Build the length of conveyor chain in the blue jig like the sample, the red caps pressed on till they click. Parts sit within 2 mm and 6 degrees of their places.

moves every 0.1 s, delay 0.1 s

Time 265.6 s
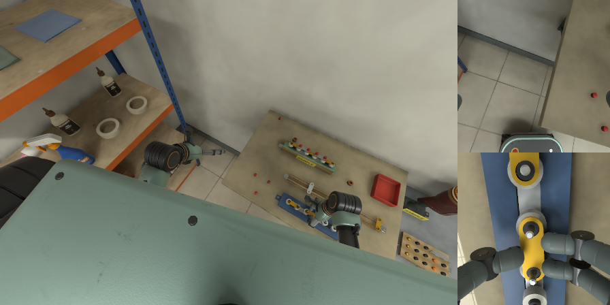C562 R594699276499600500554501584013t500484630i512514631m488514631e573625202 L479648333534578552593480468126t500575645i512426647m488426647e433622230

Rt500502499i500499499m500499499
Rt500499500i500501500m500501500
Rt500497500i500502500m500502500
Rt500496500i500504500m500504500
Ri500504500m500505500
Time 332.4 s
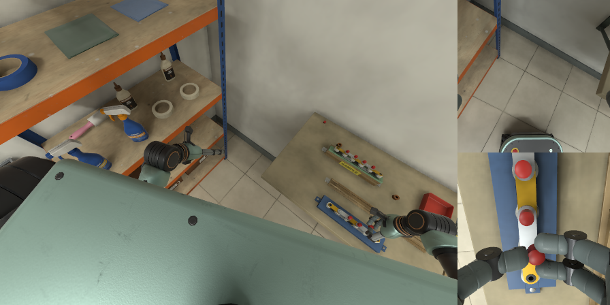C562 R648690258502600504567496574004t500488629i512509631m488508630e618595192 L479648333534578552593480468126t500575645i512426647m488426647e432622230

R512512484
R504509493
R499504500
hold
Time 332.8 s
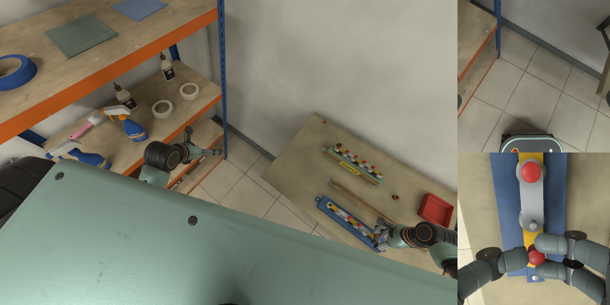C562 R652694254503600504567495574004t500488629i512509631m488508630e617595191 L479648333534578552593480468126t500575645i512426647m488426647e432622230

hold
hold
R495499502500500501500
R492499505499500502500
R490499507499500502500
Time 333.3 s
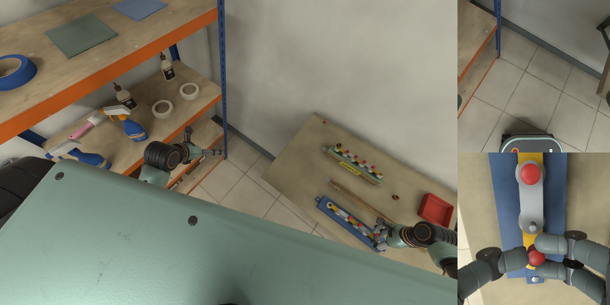C562 R651694255503600504567495574004t500488629i512509631m488508630e617596192 L479648333534578552593480468126t500575645i512426647m488426647e432622230

R491499506499500502500
R494501504
R497502501
R499504499
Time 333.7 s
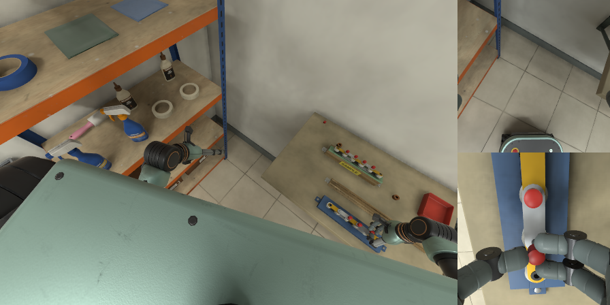C562 R648695257500600503567498574004t500488629i512509631m488508630e615599193 L479648333534578552593480468126t500575645i512426647m488426647e432622230

R499504499
R499504500
R499504500
hold
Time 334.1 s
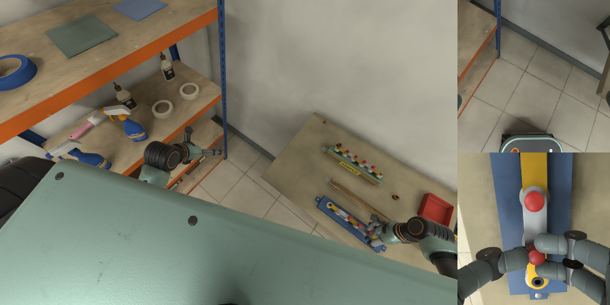C562 R648697257500600503567498574003t500488629i512509631m488508630e614601194 L479648333534578552593480468126t500575645i512426647m488426647e432622230

Ri500497498m500499500
hold
hold
Rt500501500i500498499
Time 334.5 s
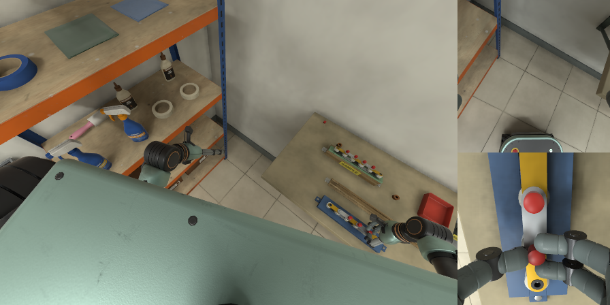C562 R648697257500600503567498574003t500488629i512509630m488508630e614601194 L479648333534578552593480468126t500575645i512426647m488426647e432622230

Rt500500499i500500501m500500499
Rt500498500i500502500m500501500
Rt500497500i500503500m500503500
Rt500496500i500504500m500504500
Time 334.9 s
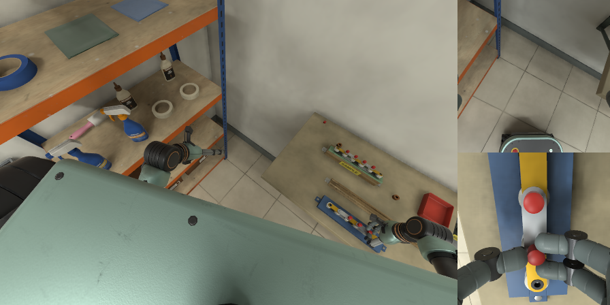C562 R648697257500600503567498574006t500487629i512510631m488509630e614601194 L479648333534578552593480468126t500575645i512426647m488426647e432622230

Rt500494500i500509500m500509500
Rt500496500
Ri500505500m500505501
hold
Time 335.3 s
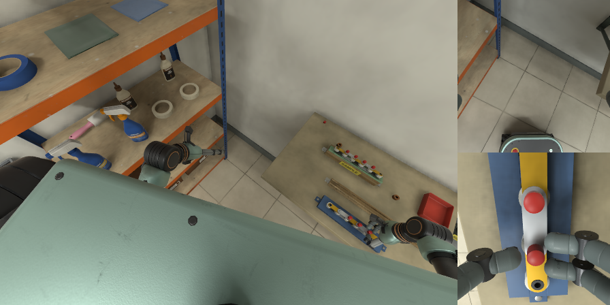C562 R648697257500600503567498574020t500481629i512518631m488518630e614601194 L479648333534578552593480468126t500575645i512426647m488426647e432622230

hold
R499494499
R499485499
R496476506
R489471517
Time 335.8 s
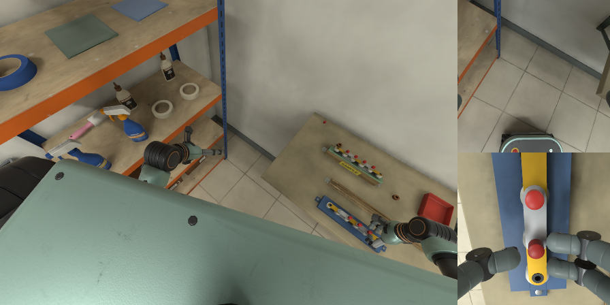C562 R648692258500600503567498574020t500481629i512518631m488518631e617597193 L479648333534578552593480468126t500575645i512426647m488426647e432622230

R483467527
R479466533
R478466536
R477467537
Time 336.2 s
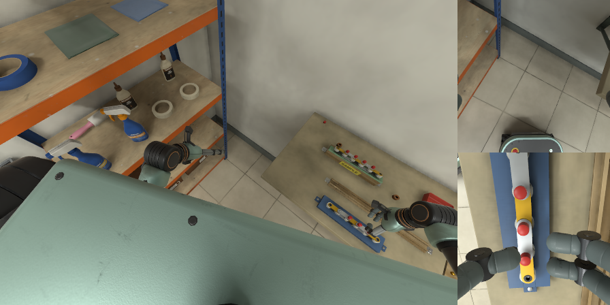C562 R642681269500600503567498574020t500481629i512518631m488518631e619596195 L479648333534578552593480468126t500575645i512426647m488426647e432622230

R477470536
R477473536
R480477531
R484483524
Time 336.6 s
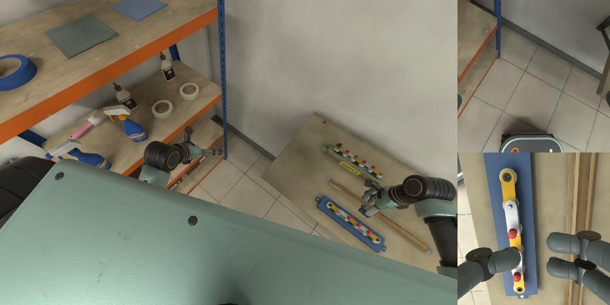C562 R632668285500600503567498574020t500481629i512518631m488518631e614606206 L479648333534578552593480469126t500575645i512426647m488426647e432622230

R490490514
R495496506
hold
R499499498
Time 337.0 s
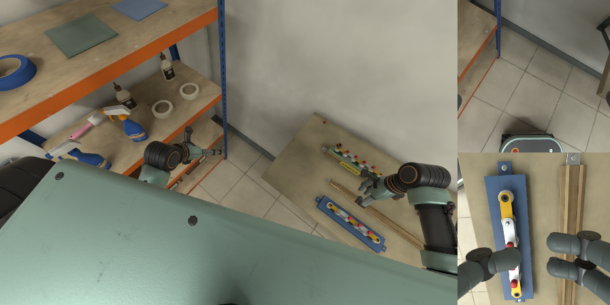C562 R630666289500600503567498574020t500481629i512518631m488518631e612609210 L479648333534578552593480469126t500575645i512426647m488426647e432622230

hold
R499501499 L499502499
R499508500e500509500 L499508499e500509500
R499517500e500518500 L499517499e499518500
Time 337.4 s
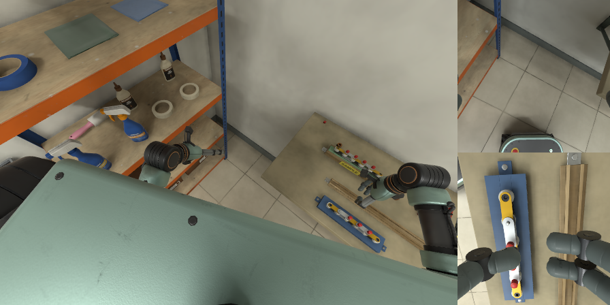C562 R630666289500600503567498574020t500481629i512518631m488518631e611609210 L479649333534578552593480468126t500575645i512426647m488426647e432622230

R499524499e500523499 L499524499e499524500
R499524499e499523499 L499525500e500523500
R499522499e500522500 L499523499e500522500
R499515499e503519499 L499516499e500521501
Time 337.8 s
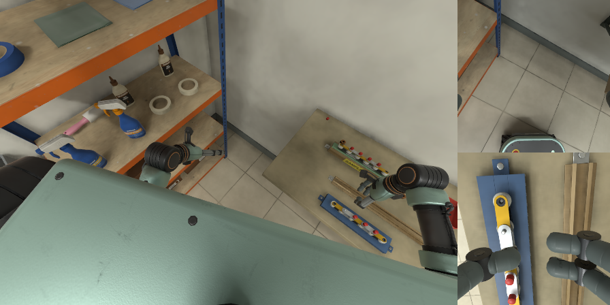C562 R630667289500600503567498574020t500481629i512518631m488518631e611609210 L479649333534578552593480468126t500575645i512426647m488426647e432622230

R499507499
hold
hold
hold
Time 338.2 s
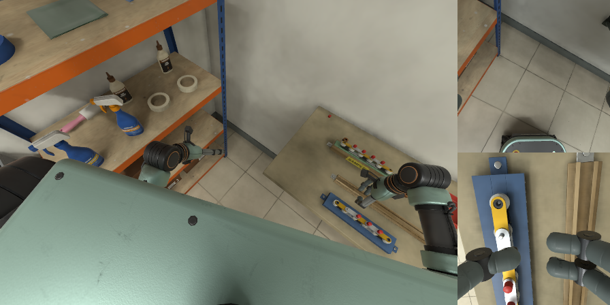C562 R630666289500600503567498574020t500481629i512518631m488518631e612609210 L479648333534578552593480468126t500575645i512426647m488426647e432622230

hold
B502499500
B509496500
B520491500
B532485500
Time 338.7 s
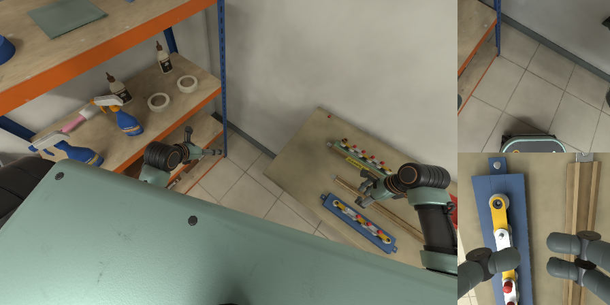C562 R630665289500600503567498574020t500481629i512518631m488518631e614609212 L480648333535578552593480468126t500575645i512426647m488426647e435622233

R503502504 B542481501
B550477501
B556474501
B561472500
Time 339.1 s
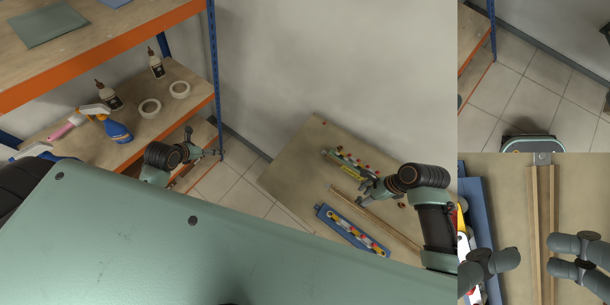C562 R630666289500600503567498574020t500481629i512518631m488518631e614609213 L479648333535578552593480468126t500575645i512426647m488426647e435622233

B564471500
B562472500
B560472501
B557474501
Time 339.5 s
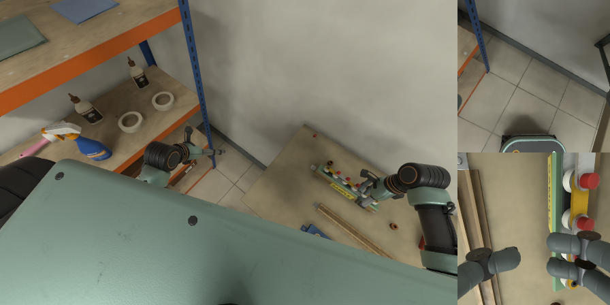C562 R630666289500600503567498574020t500481629i512518631m488518631e613609212 L479648333534578552593480469126t500575645i512426647m488426647e434622232

B552476501
B545479500
B537483500
B526488500
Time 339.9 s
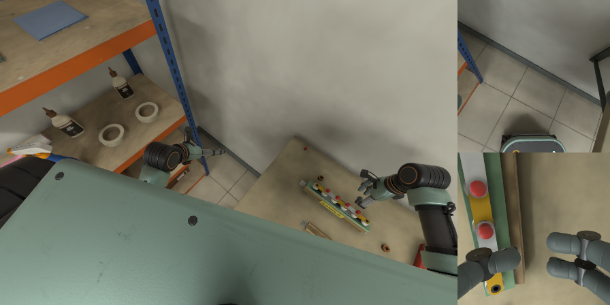C562 R629666288500600503567498574020t500481629i512518631m488518631e612609210 L479648332534578552593480469126t500575645i512426647m488426647e433622230

B515493501
hold
hold
hold
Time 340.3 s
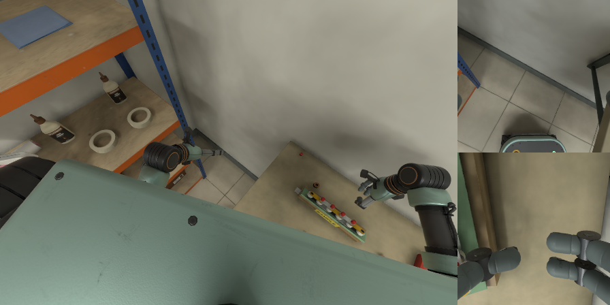C562 R629666288500600503567498574020t500481629i512518631m488518631e611608208 L479648332534578552593480469126t500575645i512426647m488426647e431622228

hold
hold
hold
hold
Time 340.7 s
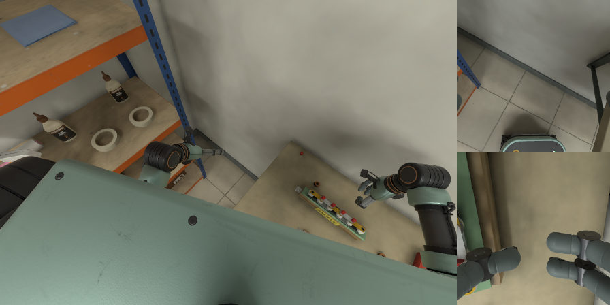C562 R630666289500600503567498574020t500481629i512518631m488518631e612609210 L479648333534578552593480468126t500575645i512426647m488426647e433622230

hold
hold
hold
R494500508500494499500t500499500i500501500m500501500
